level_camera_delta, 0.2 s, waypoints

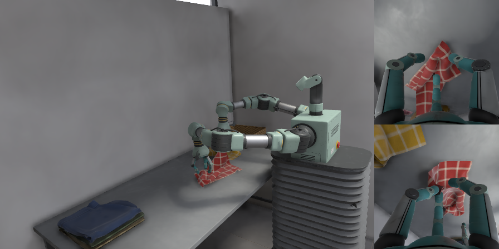R 198 562 1701, 0 100 0, 2 0 -100, 18, tips 0 -3 144, 31 18 146, -7 10 145. L 45 613 1422, 11 99 4, -96 11 -26, 55, tips 0 36 146, 31 -18 146, -31 -18 147. Base. Camera 1492, -2 24 97, 100 8 0

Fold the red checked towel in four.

R500500500500500500485t500506496i500500500m509489493 L517527503504492487500t500500500i500500500m500500501 B500500500
